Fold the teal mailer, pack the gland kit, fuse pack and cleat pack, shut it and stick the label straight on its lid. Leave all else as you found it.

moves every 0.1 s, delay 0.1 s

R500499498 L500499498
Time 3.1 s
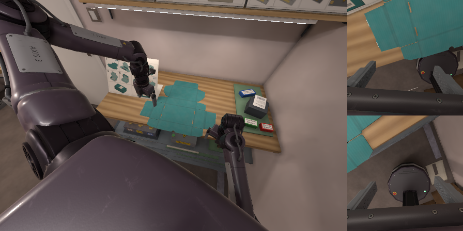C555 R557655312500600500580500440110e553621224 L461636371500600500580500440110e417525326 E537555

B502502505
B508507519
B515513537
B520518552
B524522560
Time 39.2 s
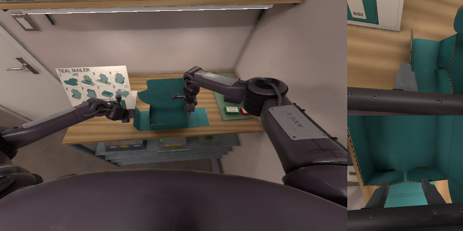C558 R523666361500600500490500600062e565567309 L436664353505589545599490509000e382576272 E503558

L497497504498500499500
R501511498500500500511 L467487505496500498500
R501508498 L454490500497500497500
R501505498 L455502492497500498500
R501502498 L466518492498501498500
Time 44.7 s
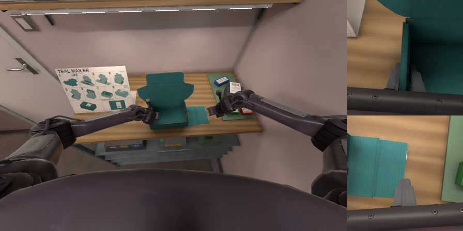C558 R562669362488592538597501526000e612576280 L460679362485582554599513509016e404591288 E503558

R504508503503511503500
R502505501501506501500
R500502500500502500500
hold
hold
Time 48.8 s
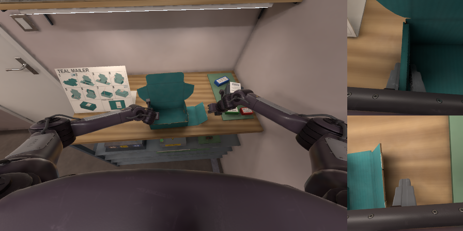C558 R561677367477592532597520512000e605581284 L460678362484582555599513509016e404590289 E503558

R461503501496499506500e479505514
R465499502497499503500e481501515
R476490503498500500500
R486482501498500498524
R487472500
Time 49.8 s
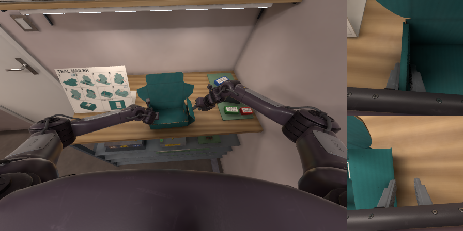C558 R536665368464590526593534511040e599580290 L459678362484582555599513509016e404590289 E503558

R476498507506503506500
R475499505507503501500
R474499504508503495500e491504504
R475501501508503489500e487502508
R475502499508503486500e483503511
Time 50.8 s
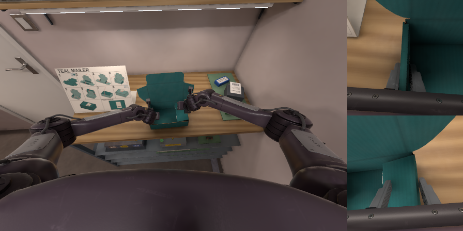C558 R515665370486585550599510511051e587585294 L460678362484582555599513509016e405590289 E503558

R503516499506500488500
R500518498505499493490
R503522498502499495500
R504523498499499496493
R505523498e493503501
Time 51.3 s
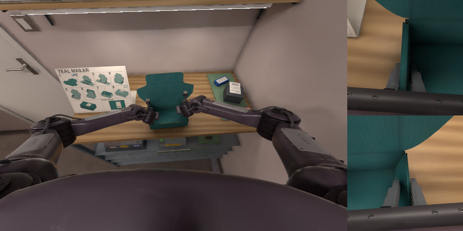C558 R518670372503580560599489511019e582586297 L459678363484582555599513510016e404590290 E503558

R505522498
R504517499
R504513499499501499492
R503513499500501498497
R503516499
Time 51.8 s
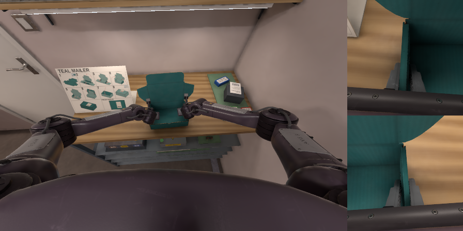C558 R520675371502581559599489512013e582587296 L460678363484582555599513509016e405590289 E503558

R499501501500500500500 L499501501500500500500
hold
hold
hold
R500499497
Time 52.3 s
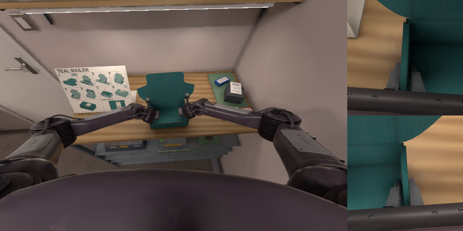C558 R520675371500581558599491513013e584587294 L460678362485583553599511510015e405590287 E503558

R500500497
R502508495500501496500 L498505496503501503500
R505519493500501494500 L496509493505502504500
R505523493499501495500 L496510492504502504500
R505522493499501496500 L496511492
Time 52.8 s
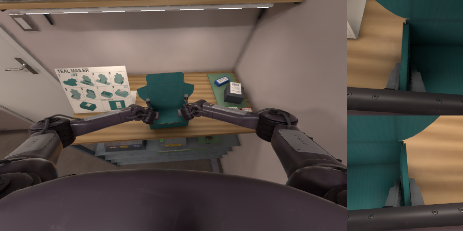C558 R520677371503580559599488512015e582588295 L460678362485582556599512509016e404590288 E503558

R505522494
hold
R505514494501501497508
R504507495501501496500
R504505495e497499502
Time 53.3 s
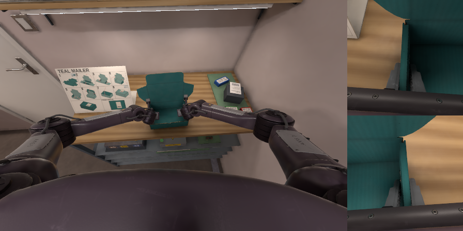C558 R520678371503582558599488512015e581588295 L459678363484581556599513509016e405590289 E503558

hold
hold
hold
hold
hold
R502503498502500498518 L496507498502499503518
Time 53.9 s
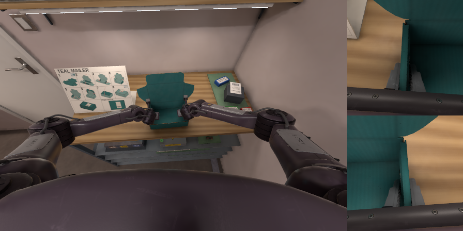C558 R521678370504582557598487512016e581588295 L460678362484581556599513509016e404590288 E503558

R501501499 L497503501502498503500
R500496500 L497497502
R500488499 L498489501503498503500
R499475496 L501477497
R498464491 L505465492e496498497
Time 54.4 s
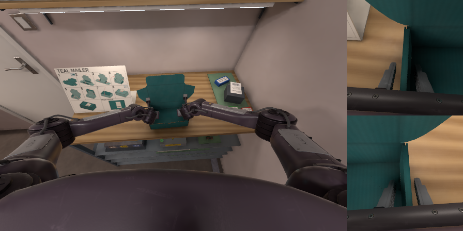C558 R521674369505581558598485512034e582587294 L460675362482581556598514511034e404590287 E503558

R499459487 L504459487e495499495
R504461487500502500540 L502461484501501500540e494501493
R521475492499508501540e512498495 L498474482502506499540e481489491
R538491498499514502540e515500492 L493488480504513497540e468472486
R546498501499517503537e516501489 L492495478504516496533e462465483
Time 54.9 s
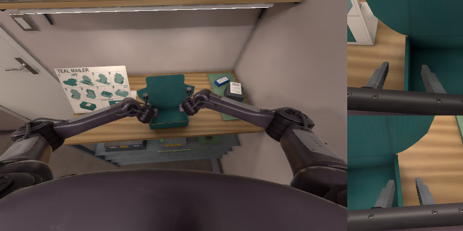C558 R526657365509581558599486504047e589585293 L460658355487579560599513505069e398588283 E503558

R548498500499518503500e515502489 L492495477504517495500
R548497500499518503500e514501490 L493494476505517495500
R548498499499518503500e512500490 L493494475505517495500
R547498499499517503500e511499491 L493493476505517496500
R547498500499517503500 L493493477506517496500
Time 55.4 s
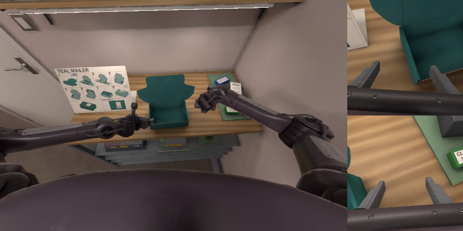C558 R552656365522583551595492471077e599585286 L456654342514574566596505474095e380571270 E503558

R547498500499518503500 L494494476506516495500
R547497500499518503500 L494494477505516495500
R547497499499517503500 L494494479505515496500
R545497499499517503500e506494498 L495495482504512497500
R540498499499515503500 L498497489502507498500
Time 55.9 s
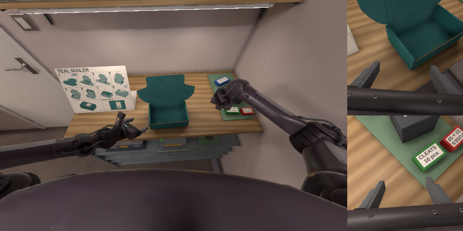C558 R580655366533586538579497439077e606584281 L452651330540564565584502446095e372560253 E503558

R532498500499512502500
R519499499499507501500
R506499499
hold
hold
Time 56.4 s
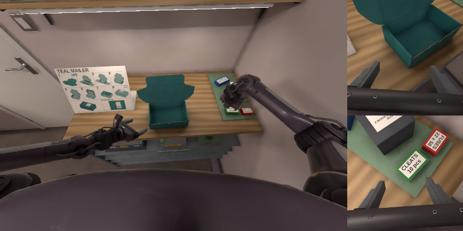C558 R589654366535587533572498430077e606583280 L452651329542564564583502444095e371559252 E503558

hold
hold
R501500499 L500500498
R501500498 L500500497
hold
hold
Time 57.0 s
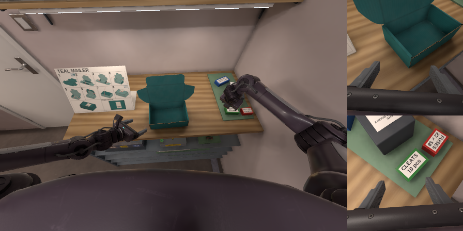C558 R589655366535587533572498430077e607583280 L452651328542564564583502444095e371559252 E503558

hold
B502499503
B510496512
B520491523
B530487534
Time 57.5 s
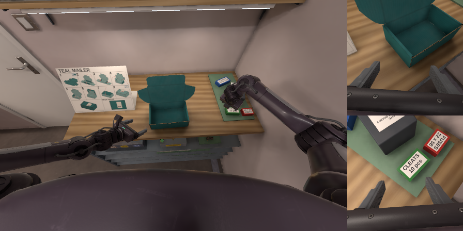C558 R589654367536587534572498430077e607583282 L452651329542564565583502444095e372559253 E503558

B537484543
B543483549
B545482552
B544482551
B540483547
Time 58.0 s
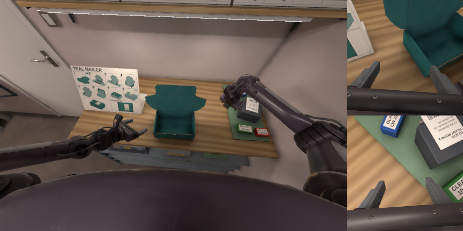C558 R588655366535587533572498430077e606583280 L452651329542564564583502444095e371559252 E503558

B534486540
L499499497 B526489532
B517493520
B507497508
hold
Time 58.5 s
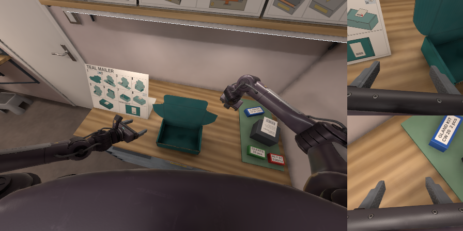C558 R589655365535587533572497430077e607582278 L452651327542564564583502444095e371559250 E503558

R499497497 B496503494
B491506488
B492505490
hold
hold
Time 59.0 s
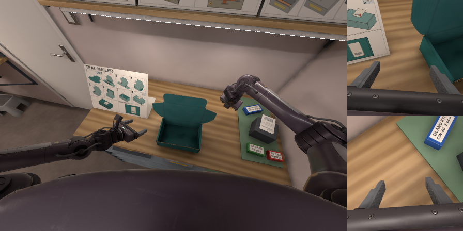C558 R589654366535587533572498430077e607583280 L452651328542564564583502444095e371559252 E503558

hold
hold
hold
hold
hold
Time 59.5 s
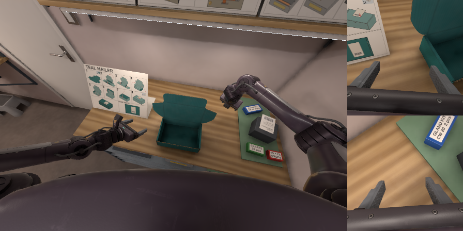C558 R589655366535587533572498430077e607583280 L452651328542564564583502444095e371559252 E503558

hold
hold
hold
hold
hold
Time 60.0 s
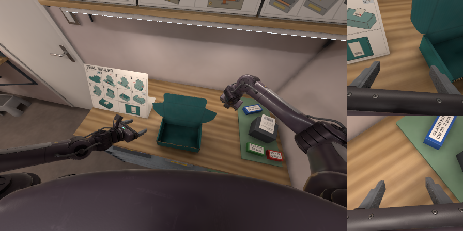C558 R589655366535587533572498430077e607583280 L452651328542564564583502444095e371559252 E503558

hold
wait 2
B498501498
B496502495
B495502494
B496502495
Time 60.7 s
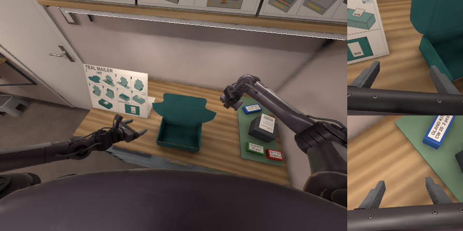C558 R589655366535587533572498430077e607583280 L452651328542564564583502444095e371559251 E503558

R500501499 L500501499 B501500502
R500507500e498508502 L500507500e501509502
R500516501e498516502 L501516502e500517501
R502523500e499521501 L501520501e500522501
R501521498e499522501 L500519498e500521500
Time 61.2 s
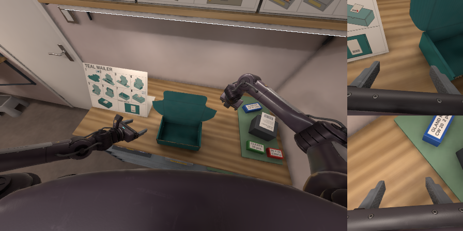C558 R589654366534588533572498430077e607583281 L452651329542564564583502444095e372560253 E503558

R500512497e499517501 L500513497e500516500
L500505497
R500500499
hold
hold
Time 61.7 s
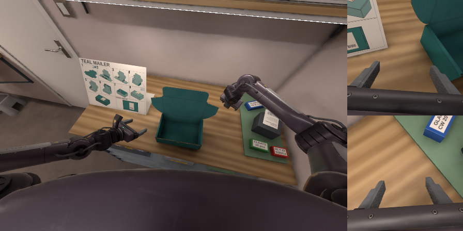C558 R589654366535587534572498430077e607583280 L452650329542564565583502444095e371559252 E503558

hold
R513499501501505500500
R527498503501510499500
R537498506501514499500
R542498507501516499500
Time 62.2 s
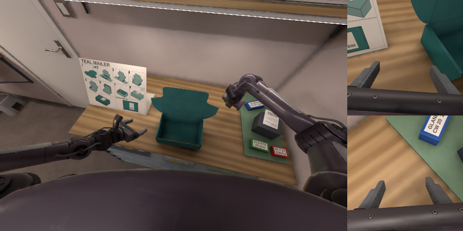C558 R595654367539587531566498425077e607582281 L452651328542564564583502444095e371559252 E503558

R544498507501517499500
R544497507502517499500
R543497507502517499500
R542497506502516499500
R537498505502514499500
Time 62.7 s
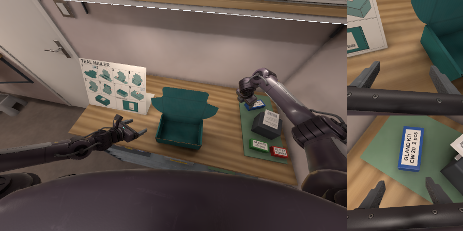C558 R618654372548586519539499408077e604580285 L452651328542564564583502444095e371559252 E503558

R529498504501511499500e487491516
R516498502501507499500e490493512
hold
hold
hold
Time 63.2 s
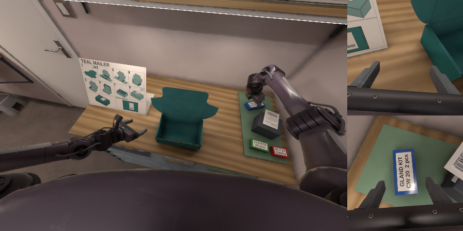C558 R631653374552585512522500403077e600577290 L452651328542564564583502444095e371559252 E503558

R500499498
hold
R500499499
R501499499
hold
hold
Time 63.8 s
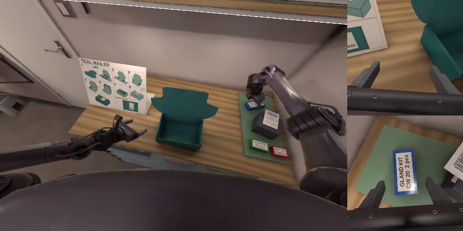C558 R631653374552585512523500403077e600577290 L452651328542564564583502444095e371559252 E503558

hold
Re497506499
Re498513495
R499500498e497516493
Re496517492
Re496517492
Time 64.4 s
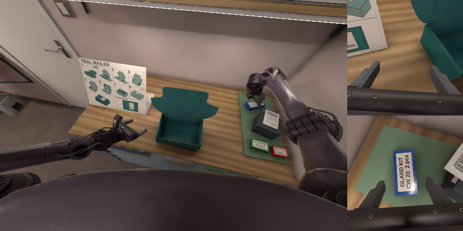C558 R631653374552585512523500403077e600582287 L452651328542564564583502444095e371559252 E503558

R500499498e495517492
Re495516492
Re494515493
Re493514494
Re493512494
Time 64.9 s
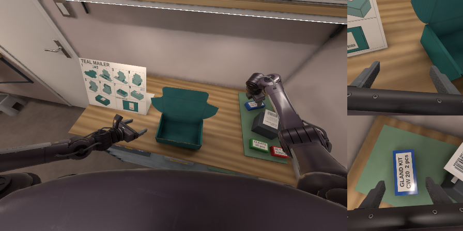C558 R631653374551585512522500403077e598591282 L452651328542564564583502444095e371559252 E503558

Re494509496
hold
hold
hold
R508513500
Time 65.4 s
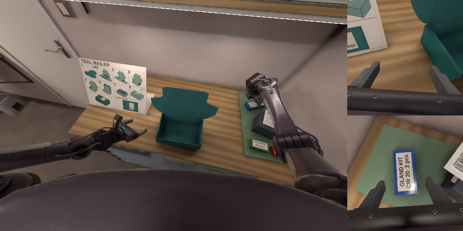C558 R631653374552585512523500403077e596595279 L452651328542564564583502444095e371559252 E503558

R515526502
R518530503500500500500
R516526503500500500490
R511517501
R506508500
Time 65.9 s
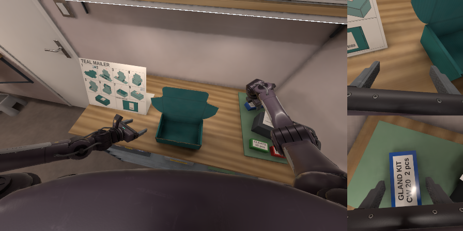C558 R638665376552585511522500402077e593591285 L452651328542564564583502444095e371559252 E503558

R502503499
hold
hold
R500499498500500500476
hold
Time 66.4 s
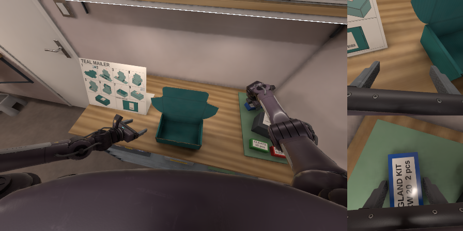C558 R640668377552585512522500403067e592590287 L452651328542564564583502444095e371559252 E503558

R499499498
hold
R499498498
R499493498
R500485498
R500472498
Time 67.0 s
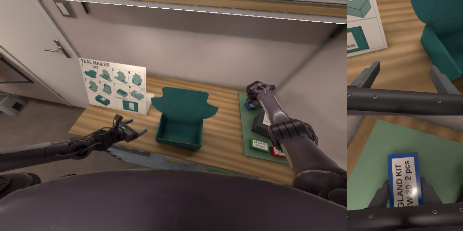C558 R639667376552585512523500403054e592590287 L452651328542564564583502444095e371559252 E503558

R498460498500498500500
R495455497501493498500
R491455495503487496500
R482462485503484496500
R474470475503484496500e513516463
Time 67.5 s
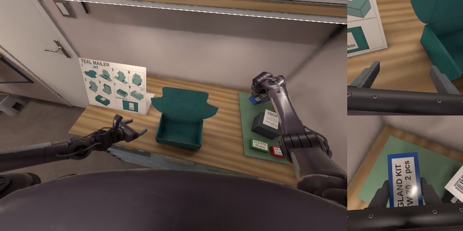C558 R637647376553583519533501406054e600594276 L452651328542564564583502444095e371559252 E503558

R469480467502486496500
R467487463502488496500
R466492462502490496500
R465495462501490497500
R464498462501491498500
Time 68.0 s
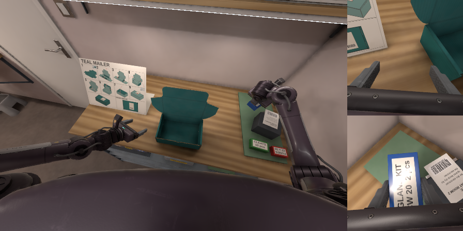C558 R621637359552577537556502417054e605604254 L452651328542564564583502444095e371559252 E503558

R463500462502491498500
R463501463502491497500
R462502464501491497500
R460503466501491497500
R459504468502491498500
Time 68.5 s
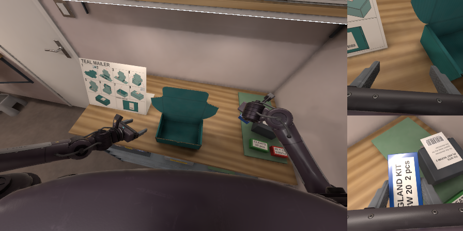C558 R601637339548574548570501428054e609603234 L452651329542564564583502444095e371559252 E503558

R457505470502491498500
R455506472501490498500e523468521
R454506475499489499500
R452507479497489500500
R448508484495488502500
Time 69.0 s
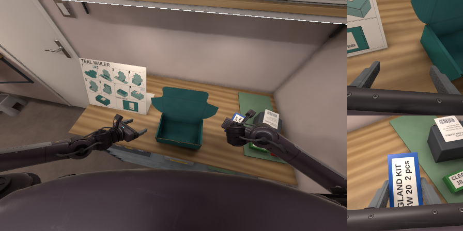C558 R578640324541571558582499442054e622587238 L452651329542564564583502444095e371559253 E503558

R447507490494487503500
R447507495494487504500
R447507501494487503500
R447506506493487503500
R448505509493487503500
